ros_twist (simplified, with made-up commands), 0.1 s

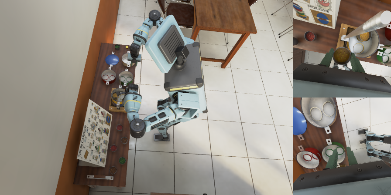R 400 -251 149, 0 0 -100, -100 1 0, 28. L 446 125 168, 26 0 -97, 0 -100 0, 51. Base. Camera 383 841 1586, -7 -47 -88, -99 -4 10

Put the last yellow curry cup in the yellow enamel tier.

right_twist: {linear: {x: 0.000, y: 0.000, z: 0.000}, angular: {x: 0.00, y: 0.00, z: 0.00}}
right_gripper: {position: 0.028}
left_twist: {linear: {x: 0.018, y: -0.200, z: 0.055}, angular: {x: 0.00, y: 0.00, z: 0.00}}
left_gripper: {position: 0.046}
cmd_vel: {linear: {x: 0.000, y: 0.000}, angular: {z: 0.00}}
